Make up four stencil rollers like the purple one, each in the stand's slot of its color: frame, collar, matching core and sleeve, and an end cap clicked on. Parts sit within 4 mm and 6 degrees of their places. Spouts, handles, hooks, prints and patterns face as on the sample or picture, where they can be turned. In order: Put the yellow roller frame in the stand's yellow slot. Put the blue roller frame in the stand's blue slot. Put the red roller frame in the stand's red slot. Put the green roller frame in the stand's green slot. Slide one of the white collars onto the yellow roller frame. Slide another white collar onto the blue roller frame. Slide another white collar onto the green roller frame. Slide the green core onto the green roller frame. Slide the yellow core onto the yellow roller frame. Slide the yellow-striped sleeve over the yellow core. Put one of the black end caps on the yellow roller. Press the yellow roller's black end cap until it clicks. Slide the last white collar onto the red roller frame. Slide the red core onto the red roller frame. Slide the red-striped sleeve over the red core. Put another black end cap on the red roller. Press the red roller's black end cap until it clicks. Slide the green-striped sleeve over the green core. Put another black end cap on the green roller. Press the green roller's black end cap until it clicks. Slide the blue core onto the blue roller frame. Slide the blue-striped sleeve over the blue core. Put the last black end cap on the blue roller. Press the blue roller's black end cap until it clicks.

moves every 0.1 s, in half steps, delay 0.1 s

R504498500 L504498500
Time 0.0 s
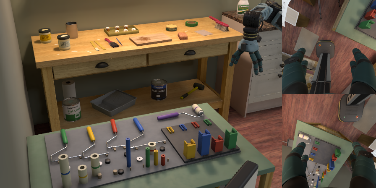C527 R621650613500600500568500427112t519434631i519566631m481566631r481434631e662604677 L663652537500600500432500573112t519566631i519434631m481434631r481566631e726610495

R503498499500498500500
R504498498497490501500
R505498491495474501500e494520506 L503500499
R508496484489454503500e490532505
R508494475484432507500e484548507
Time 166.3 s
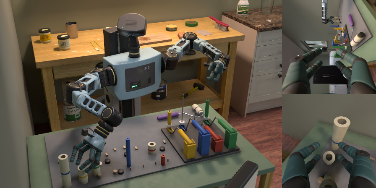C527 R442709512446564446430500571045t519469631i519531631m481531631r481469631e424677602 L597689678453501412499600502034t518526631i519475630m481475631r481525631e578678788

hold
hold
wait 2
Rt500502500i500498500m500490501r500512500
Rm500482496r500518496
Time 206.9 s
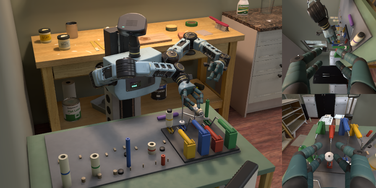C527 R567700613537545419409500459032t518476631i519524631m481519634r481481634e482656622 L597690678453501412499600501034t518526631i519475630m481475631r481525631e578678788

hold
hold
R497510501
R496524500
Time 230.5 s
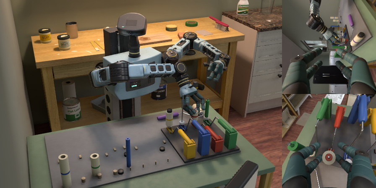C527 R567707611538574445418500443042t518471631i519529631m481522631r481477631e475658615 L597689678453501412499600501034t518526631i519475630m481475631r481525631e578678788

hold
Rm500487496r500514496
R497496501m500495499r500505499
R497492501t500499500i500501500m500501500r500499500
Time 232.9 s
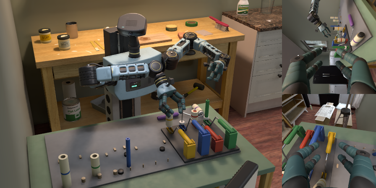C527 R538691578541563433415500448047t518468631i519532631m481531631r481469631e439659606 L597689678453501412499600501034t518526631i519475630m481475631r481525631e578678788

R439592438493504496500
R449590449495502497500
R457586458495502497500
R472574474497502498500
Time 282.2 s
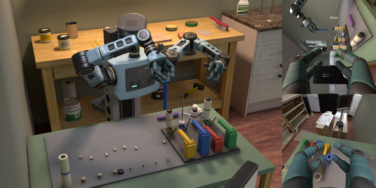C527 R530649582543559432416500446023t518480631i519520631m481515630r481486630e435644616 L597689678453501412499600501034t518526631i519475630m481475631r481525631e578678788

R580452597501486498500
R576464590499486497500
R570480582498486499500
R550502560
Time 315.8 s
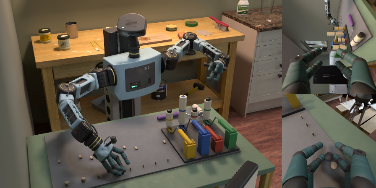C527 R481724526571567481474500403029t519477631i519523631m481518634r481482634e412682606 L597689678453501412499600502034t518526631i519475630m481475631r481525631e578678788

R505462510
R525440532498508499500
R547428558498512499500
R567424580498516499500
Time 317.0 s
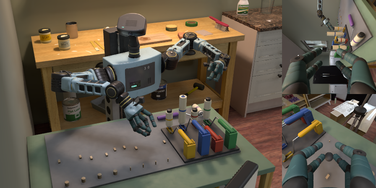C527 R510696559564567462450500414029t519477631i519523631m481518634r481482634e406668613 L597689678453501412499600501034t518526631i519475630m481475631r481525631e578678788

R584438602501522498500
R585438603501522498500e573416511
R586438601501522498500e582412519
R586438601501522498500e591412527
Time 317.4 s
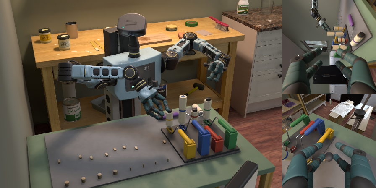C527 R525686575559567455439500420029t519477631i519523631m481518634r481482634e415656614 L597689678453501412499600502034t518526631i519475630m481475631r481525631e578678788

R585438600501522498500e597418533
R584440602500522500500e601424542
R582444601500520500500e604432548
R580454597498520499500
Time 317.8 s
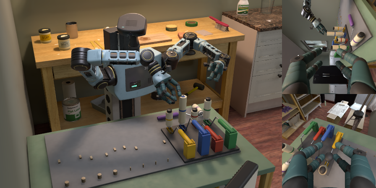C527 R539676591553567448430500429029t519477631i519523631m481518634r481482634e431642619 L597689678453501412499600501034t518526631i519475630m481475631r481525631e578678788

R573468588499518497500
R552494564
R530516539501508498500
R512520519
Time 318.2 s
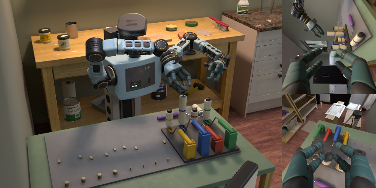C527 R550672605548566443423500436029t519477631i519523631m481518634r481482634e447634627 L597690678453501412499600501034t518526631i519475630m481475631r481525631e578678788

hold
hold
hold
R497500501
hold
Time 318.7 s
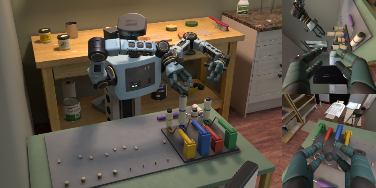C527 R552674606547567442422500437029t519477631i519523631m481518634r481482634e450633628 L597689678453501412499600501034t518526631i519475630m481475631r481525631e578678788

hold
hold
R494498499
hold
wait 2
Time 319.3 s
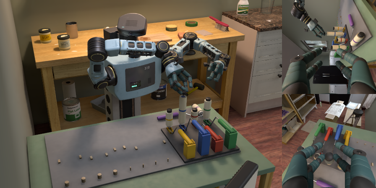C527 R551674606547567442423500437029t519477631i519523631m481518634r481482634e449633627 L597689678453501412499600501034t518526631i519475630m481475631r481525631e578678788

hold
R496500502
R496504502
R496508502499498502500
R496510502
R496512502
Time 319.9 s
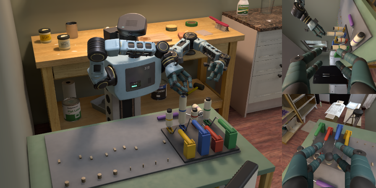C527 R551675606547567442423500437029t519477631i519523631m481518634r481482634e449634627 L597689678453501412499600501034t518526631i519475630m481475631r481525631e578678788

R497512501
R499512502
R499512502
R497512501
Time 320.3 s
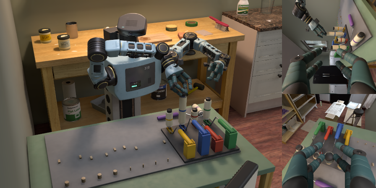C527 R551677606547567442423500436029t519477631i519523631m481518634r481482634e449634627 L597689678453501412499600501034t518526631i519475630m481475631r481525631e578678788

R497508501
hold
hold
R498502499m500491497r500509497
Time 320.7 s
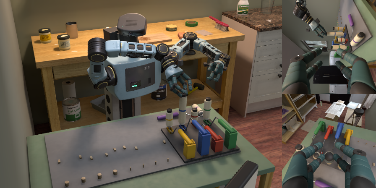C527 R551678606548567442423500436029t519477631i519523631m481518634r481482634e449634627 L597689678453501412499600501034t518526631i519475630m481475631r481525631e578678788

R498498499503502499500m500496499r500504499
R498492499t500499500i500501500m500501500r500499500
R498486499t500497500i500503500m500503500r500497500
R499482497500500500500t500495500i500505500m500505500r500495500
R499482497m500512498r500487498
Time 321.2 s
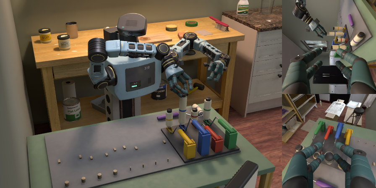C527 R551677606547567443423500437031t519476631i519524631m481520634r481481634e450634627 L597690678453501412499600502034t518526631i519475630m481475631r481525631e578678788

R498486499t500499500i500501500m500508498r500492498
Rt500501500i500499500m500504498r500496498
Rm500499498r500501498
Rm500498499r500502499
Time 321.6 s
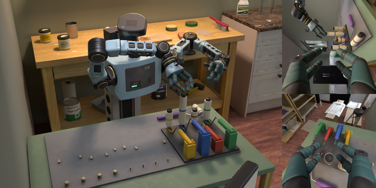C527 R552675606547567443423500437037t519473631i519527631m481528632r481472632e450634627 L597689678453501412499600501034t518526631i519475630m481475631r481525631e578678788

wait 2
Rt500512500i500489500m500488500r500512500
Ri500488500
Rt500503499i500495499m500495499r500506499
Rt500511496i500483494m500482493r500518493
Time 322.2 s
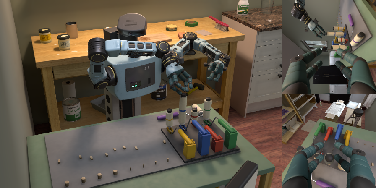C527 R552675606547567443423500437021t519482631i519519631m481519631r481481631e450634627 L597689678453501412499600501034t518526631i519475630m481475631r481525631e578678788

Rt500504499i500495499m500494498r500506498
Rt500512496i500484494m500484494r500516494
Rt500497502i500504503m500505503r500495503
Rt500503500i500495499m500495499r500505499
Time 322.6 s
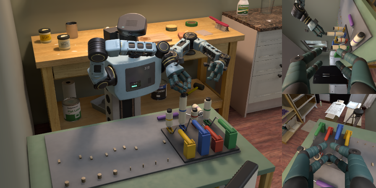C527 R552675606547567443423500437003t519490629i519509628m481508628r481492628e450634627 L597689678453501412499600501034t518526631i519475630m481475631r481525631e578678788

Rt500495503i500508504m500507504r500493504
Ri500506502m500505502r500495502
R497500498
R497504498
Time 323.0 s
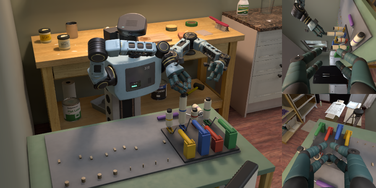C527 R552675606547567443423500437007t519488631i519511630m481511630r481489630e450634627 L597689678453501412499600501034t518526631i519475630m481475631r481525631e578678788

R499510497t500499500
R499514497e503498502
R499516497r500499500
R499520497
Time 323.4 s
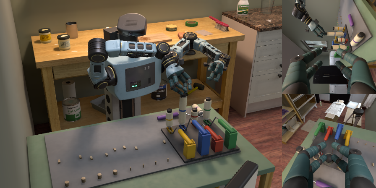C527 R552676605547567443423500437011t519486631i519514631m481514631r481487631e450634627 L597689678453501412499600501034t518526631i519475630m481475631r481525631e578678788

R500524496
R501526494r500499501
R501526494m500501501
Rr500498502
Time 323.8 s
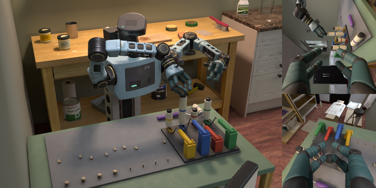C527 R552677605548566443423501436012t519486631i519514631m481514630r481487630e450634627 L597689679453501412499600501034t518526631i519475630m481475631r481525631e578678788

R501518494
R498506496
R497492498499500502500
R496480500r500498502
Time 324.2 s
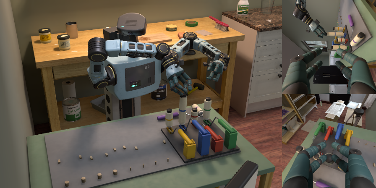C527 R552677606548567443423501436012t519486631i519514631m481514631r481487630e450634627 L597689679453501412499600501034t518526631i519475630m481475631r481525631e578678788

R496476500m500500501r500498502
R496478502
Rm500499500r500501500
Rr500501499
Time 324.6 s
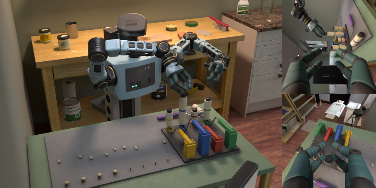C527 R552674605547567443423500436012t519486631i519514631m481515632r481484632e450634627 L597690678453501412499600502034t518526631i519475630m481475631r481525631e578678788

hold
Rr500501499
R496498500t500495500i500506500m500506499r500495499
R489486496t500483500i500518501m500517500r500483500
R476474486502502501500t500472500i500528500m500528500r500472500
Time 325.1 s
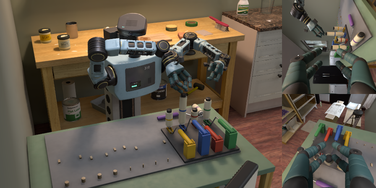C527 R551673605547567442423500436017t519483631i519516631m481516631r481484631e449633627 L597689678453501412499600501034t518526631i519475630m481475631r481525631e578678788

R451468468503506502500
R425470450505510503500e441506490
R403478437505512503500m500507499e424512487
R392486428505514503500e416518485
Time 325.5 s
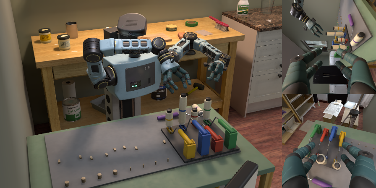C527 R543669600544568442421500439067t519458631i519541631m481541632r481459631e444634626 L597690678453501412499600501034t518526631i519475630m481475631r481525631e578678788

R385492427507514504500e417534476
R385494424507516504500e421544469
R386498425507516504500
R390500427506516506500
